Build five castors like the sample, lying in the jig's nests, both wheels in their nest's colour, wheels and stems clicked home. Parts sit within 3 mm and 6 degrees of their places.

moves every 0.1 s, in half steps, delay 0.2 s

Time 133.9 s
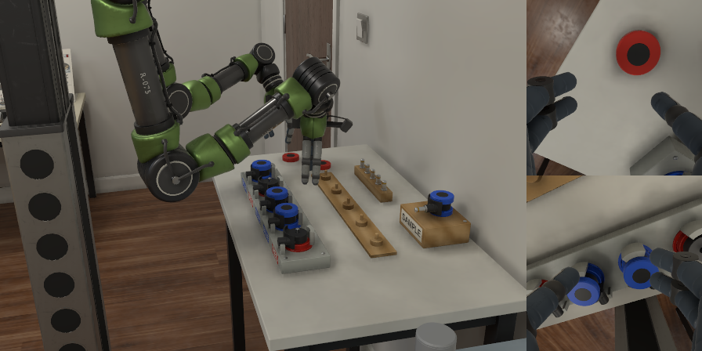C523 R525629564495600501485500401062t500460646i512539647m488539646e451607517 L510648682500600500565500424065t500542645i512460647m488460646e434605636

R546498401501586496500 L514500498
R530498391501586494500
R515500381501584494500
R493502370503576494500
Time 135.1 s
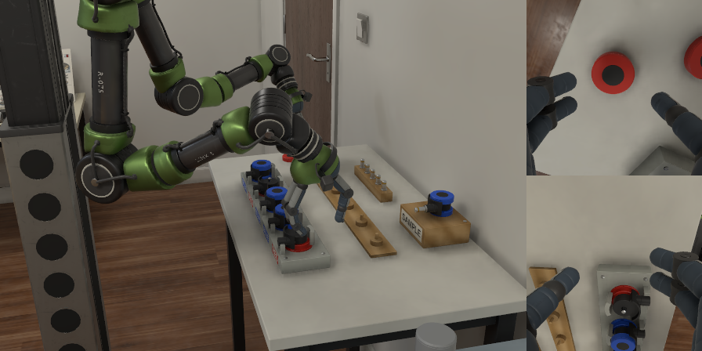C523 R520628500509599507404511473062t500460646i512539647m488539646e424606517 L517650681499600500560500420065t500542645i512460647m488460646e441602640

R402506383496498497500
R405512387
R414518392496498499500
R433524414498498498500
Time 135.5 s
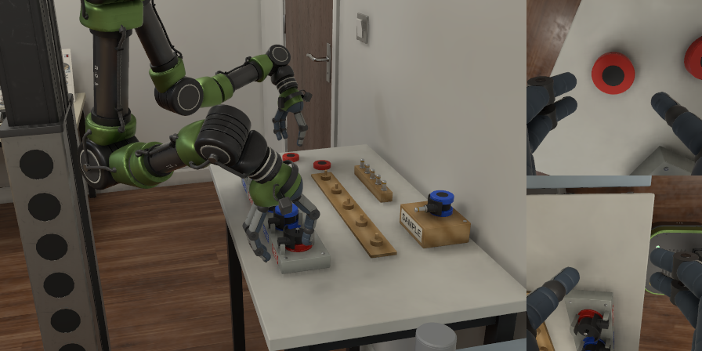C523 R503629479512599505405513473062t500460646i512539647m488539646e422605528 L517650681499600500560500420065t500542645i512460647m488460646e441602640

R454528441
R474522469498498500500
hold
R496502497
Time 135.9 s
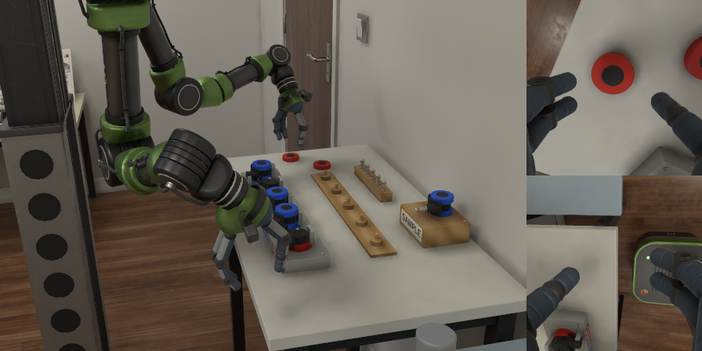C523 R492633465514599505405515472062t500460646i512539647m488539646e429605531 L517650681499600500560500420065t500542645i512460647m488460646e441602640

hold
hold
L500516498
L500534500502500498500
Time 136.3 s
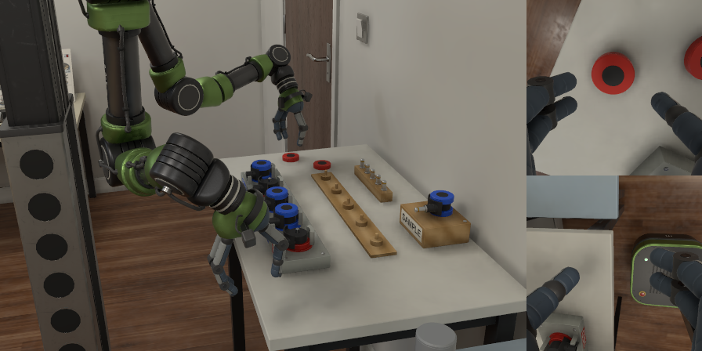C523 R492634464513599504405514472062t500460646i512539647m488539646e430605531 L517650681499600500560500420065t500542645i512460647m488460646e441602640

L500552500
L498558500
L498554500
L498542498
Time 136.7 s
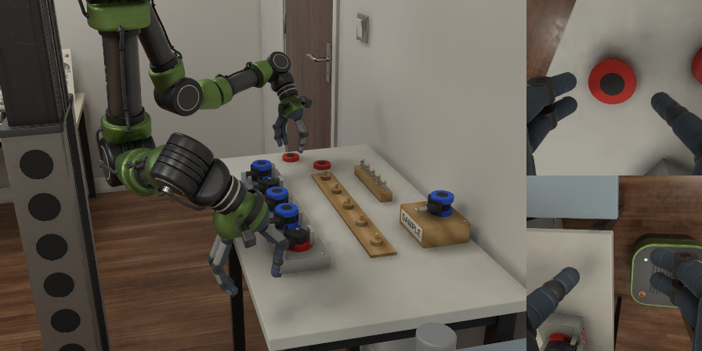C523 R492634464513599504405514472062t500460646i512539647m488539646e430605531 L518656681500600500560500420065t500542645i512460647m488460646e441602640

L498522498
L498508498
hold
hold
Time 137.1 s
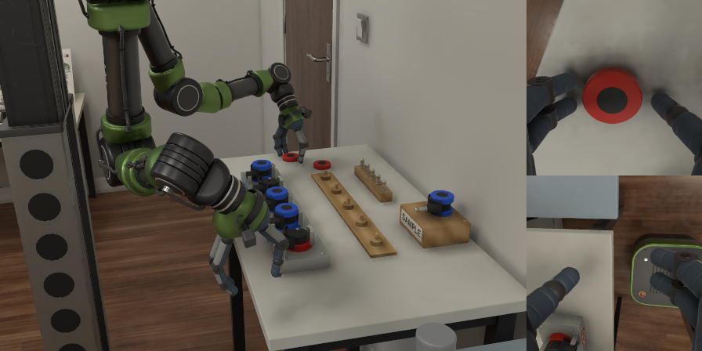C523 R492634464513599504405514472062t500460646i512539647m488539646e430605531 L517663682500600501560500420065t500542645i512460647m488460646e441603640

Lt500495500i500505500m500505500
hold
Lt500495500m500505500
Lt500495500i500505500m500505500
Lt500495500i500505500m500505500
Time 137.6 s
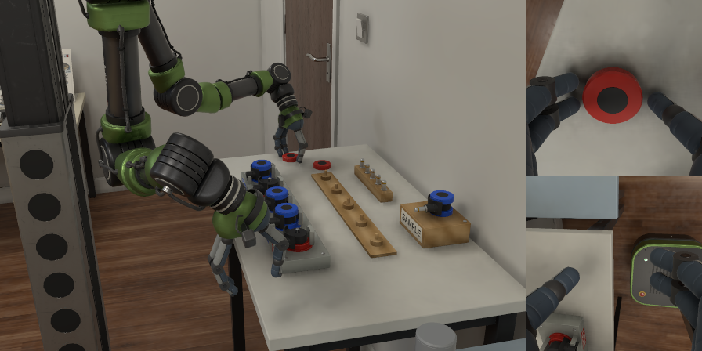C523 R492634464513599504405514472062t500460646i512539647m488539646e430605531 L517663682500600501560501420058t500538645i512462647m488463646e441603640

Li500505500
Lt500498500i500502500m500501500
Lt500494499i500505499m500505499
Lt500490498i500508499m500508499
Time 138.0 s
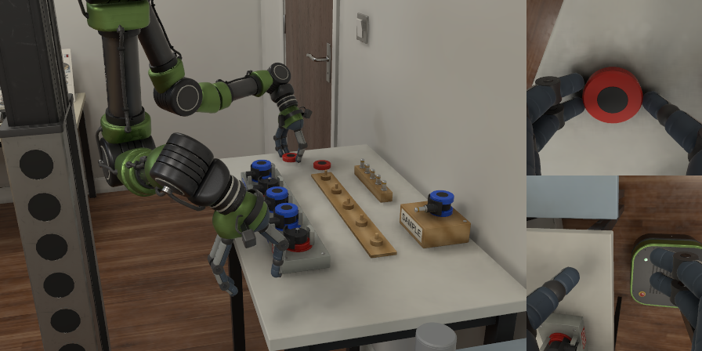C523 R492634464513599504405514472062t500460646i512539647m488539646e430605531 L517663681500600501560500420050t500533645i512466647m488467646e441603640

Lt500489498i500508499m500509499
L498490498t500490498i500508499m500510499
L499472496500502500500
L495450478500506500500t500493499i500506499m500507499
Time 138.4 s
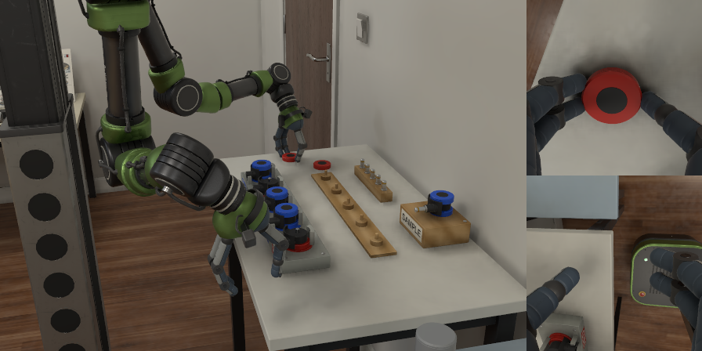C523 R492634464513599504405514472062t500460646i512539647m488539646e430605531 L517663681500600501560500420045t500531645i512468646m488468646e441603640

L487434449500510500500t500495499i500504499m500506499
L479432414500516500500t500496500i500503500m500505500
L473436384500520500500t500497500i500502500m500504500
L469444369498526500500m500504499
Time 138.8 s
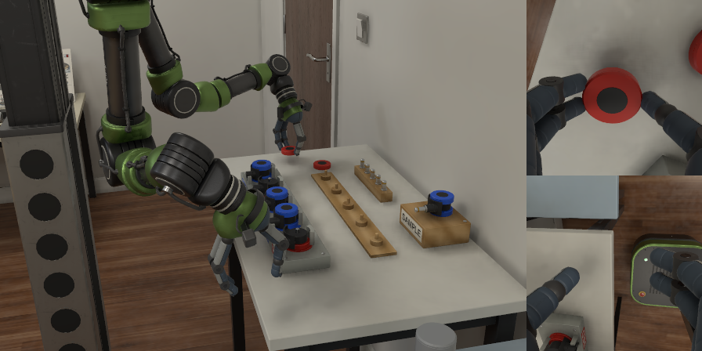C523 R492634464513599504405514472062t500460646i512539647m488539646e430605531 L516654676500600501556500417046t500531645i512469646m488468647e439603638

L468452361498530500500i500501500m500503499
L468458359498532500500t500498500
L468464357498534500500
L468468357498534500500
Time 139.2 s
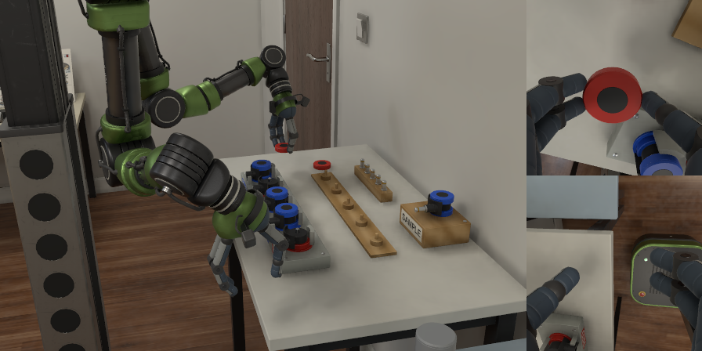C523 R492634464513599504405514472062t500460646i512539647m488539646e430605531 L511645653500600501542501409047t500532645i512468647m488468647e431606628

L468470357498532500500
L468472359498528500500t500497499
L468472361498524500500
L470476379498520500500
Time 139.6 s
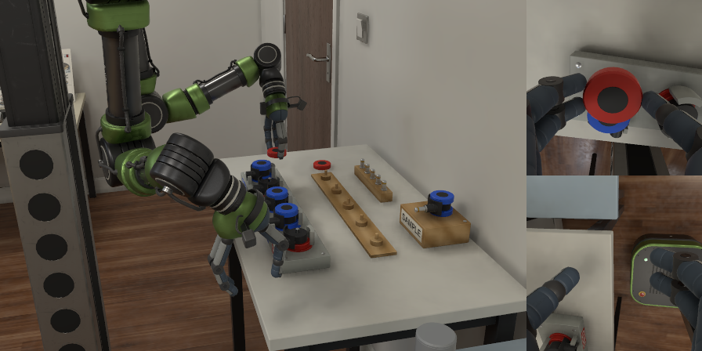C523 R492634464513599504405514472062t500460646i512539647m488539646e430605531 L505639627500600501523501403047t500532646i512468647m488468647e422607622

L478482406498514500500t500496499i500502499m500504499
L486490441t500495499i500503499m500505499
L494494472t500494499i500504499
L497498490t500493499m500506499
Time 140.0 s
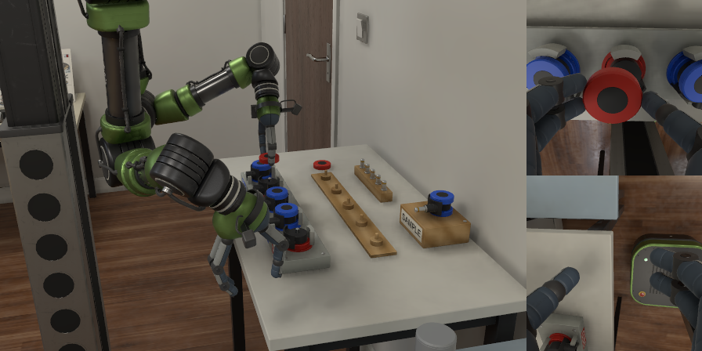C523 R492634464513599504405514472062t500460646i512539647m488539646e430605531 L500635607500600501511501401047t500532645i512468646m488468646e417608620

L498498498498500500500
Lt500494499
Lt500495499i500503500m500505499
Lt500496499
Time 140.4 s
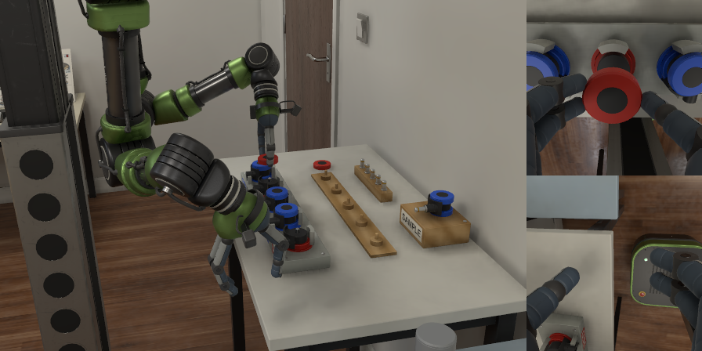C523 R492634464513599504405514472062t500460646i512539647m488539646e430605531 L500634605500600500511500401046t500531645i512468646m488468646e416608620

Li500502500m500504500
L498500502
Lm500505499
Li500503500
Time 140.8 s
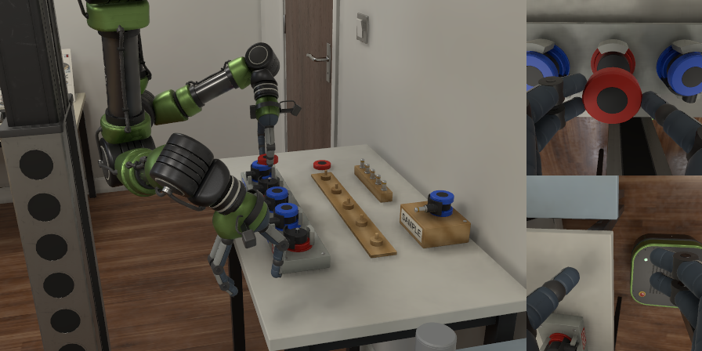C523 R492634464513599504405514472062t500460646i512539647m488539646e430605531 L500634605500600500511500401046t500531645i512468647m488468647e417608620

hold
hold
L500516500
L500534500502500500500
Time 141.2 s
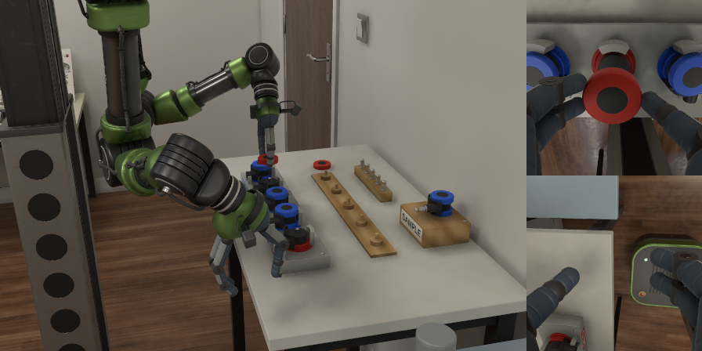C523 R492634464513599504405514472062t500460646i512539647m488539646e430605531 L500634605500600500511500401046t500531645i512468647m488468646e417608620

L500548498
L500548498504500498500
L500540498
L498530500
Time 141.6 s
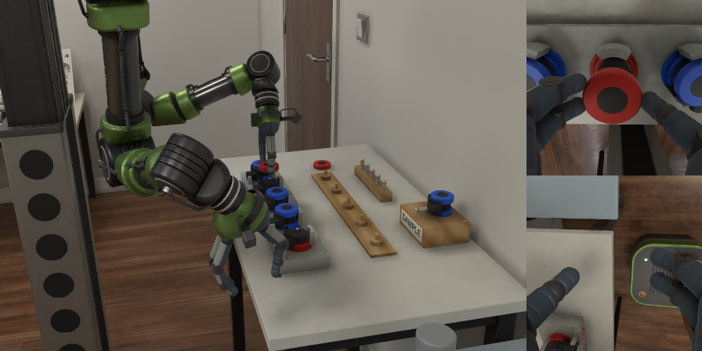C523 R492634464513599504405514472062t500460646i512539647m488539646e430605531 L500641605500600501511501401046t500531645i512468647m488468646e415608620

L498518500
L496510501
L496508501
L496508501
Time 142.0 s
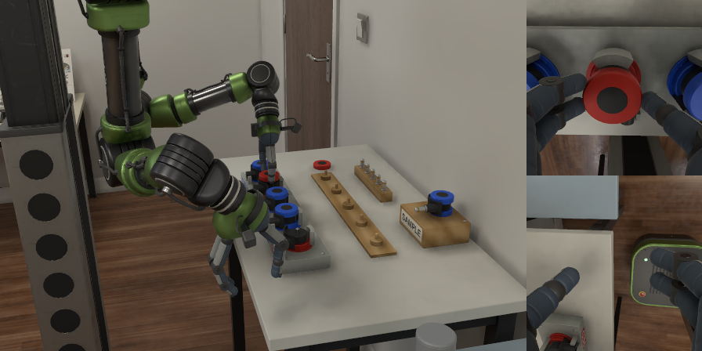C523 R492634464513599504405514472062t500460646i512539647m488539646e430605531 L500646605501600502511502401046t500531645i512468647m488468646e413608620

hold
hold
hold
Lt500497500i500502500m500503500
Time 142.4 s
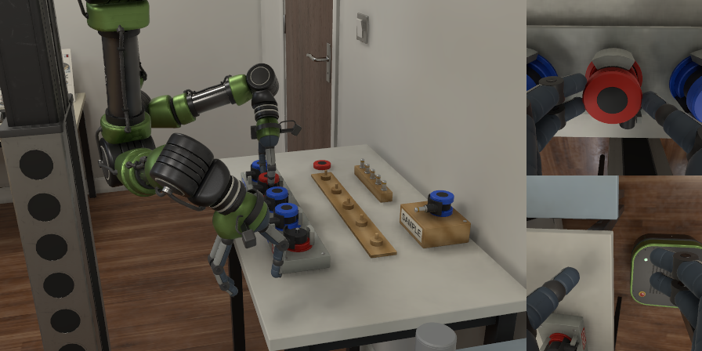C523 R492634464513599504405514472062t500460646i512539647m488539646e430605531 L500647605501600502511502401046t500531645i512468647m488468646e413608620

L500496500t500499500i500501500m500501500
L498494500t500501500i500499500m500499500
L498490500t500502500i500498500m500498500
L498478500t500503500i500496500m500497500
L500466502t500504500i500495500m500496500
L510464515t500508500i500492500m500493500
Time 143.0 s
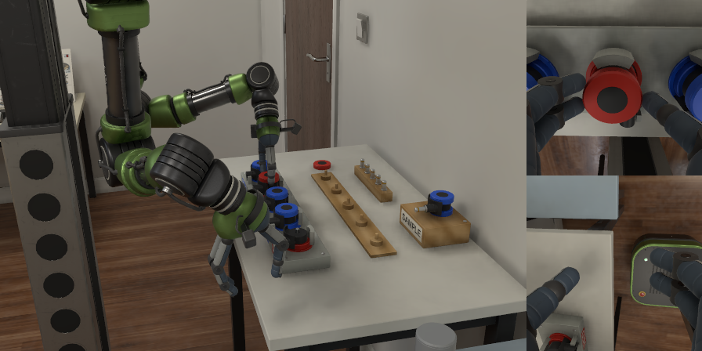C523 R492634464513599504405514472062t500460646i512539647m488539646e430605531 L500646605501600502511502401050t500533645i512467647m488466647e413608620

L523470535500496500500i500494500
L541484565498492502500
L558498593498486502500
L571508610500482500500
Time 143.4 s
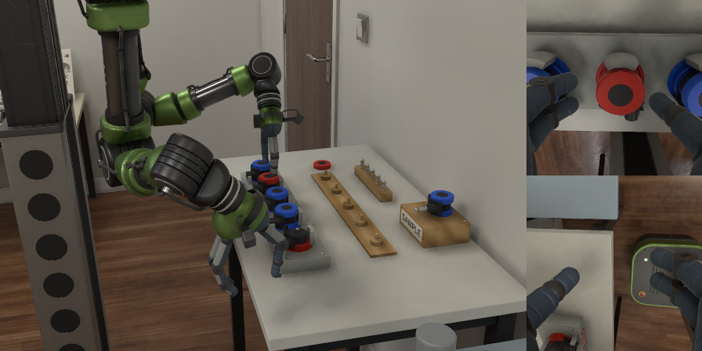C523 R492634464513599504405514472062t500460646i512539647m488539646e430605531 L503640609501600501512501401063t500540645i512460647m488460647e416608620

L575514617500480500500
L575518617500476500500
L575520617500474500500
L574522618500474500500
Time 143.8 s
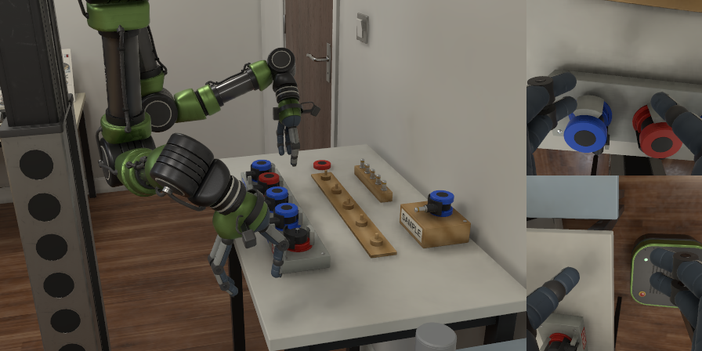C523 R492634464513599504405514472062t500460646i512539647m488539646e430605531 L516642628500600500523500403065t500541645i512459647m488459647e429607623

L574522618502478498500
L571522614502480498500
L568520606502484498500
L553516584502488500500
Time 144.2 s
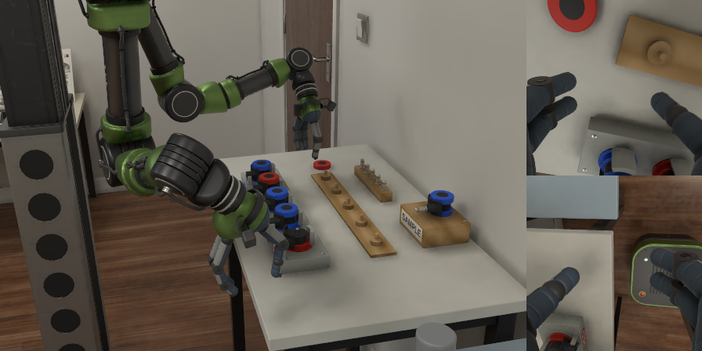C523 R492634464513599504405514472062t500460646i512539647m488539646e430605531 L530646649499600500538500407065t500541645i512459647m488459647e443603631

L538510560
L518504532502496500500
hold
hold
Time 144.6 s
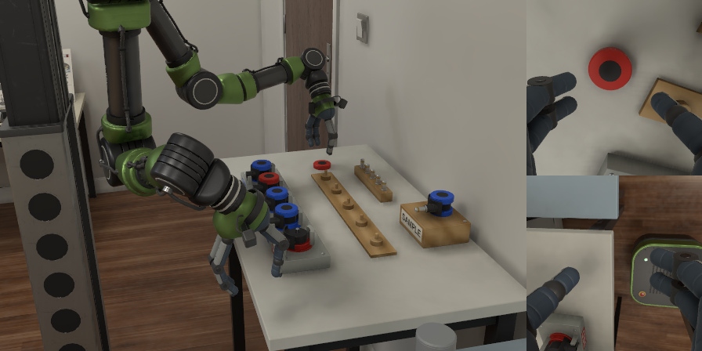C523 R492634464513599504405514472062t500460646i512539647m488539646e430605531 L539649663499600500544500410065t500541645i512459647m488459647e454598639

L498500498500500498500
L500500498
hold
L500500498
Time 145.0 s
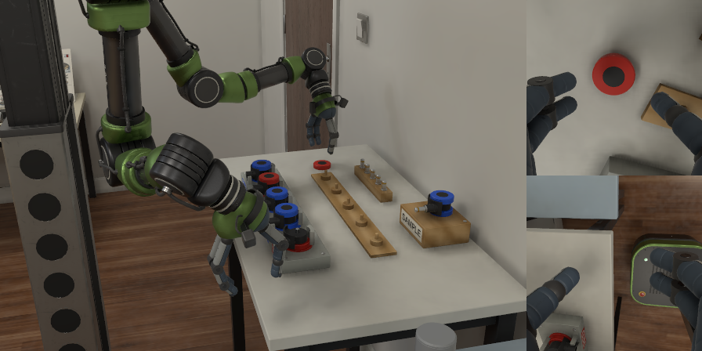C523 R491634464513599504405514472062t500460646i512539647m488539646e430605531 L540649664500600500544500410065t500541645i512459647m488459647e455597640

L498514498
L498532496
L498550496
L498558498
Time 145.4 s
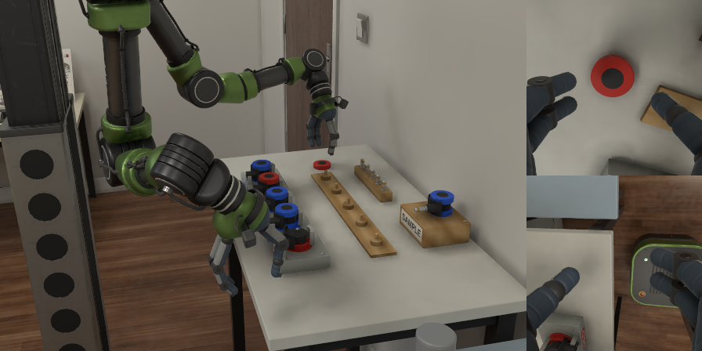C523 R492634464513599504405514472062t500460646i512539647m488539646e430605531 L540651664500600500544500410065t500541645i512459647m488459647e455597640

L498554500
L498542500
L498524498
L498510498
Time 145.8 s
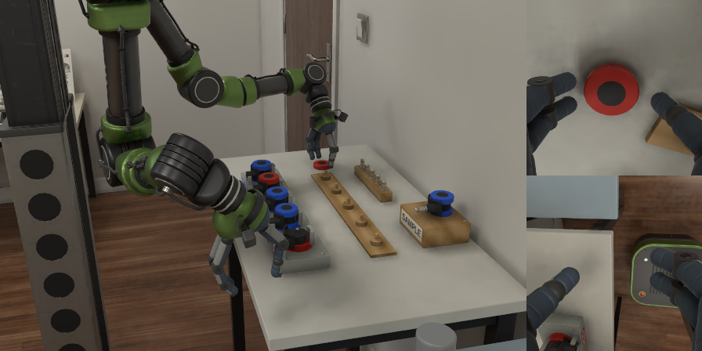C523 R492634464513599504405514472062t500460646i512539647m488539646e430605531 L540661664500600500544500410065t500541645i512459647m488459647e456597640

hold
hold
hold
Lt500495500i500508500m500505500
Li500510500
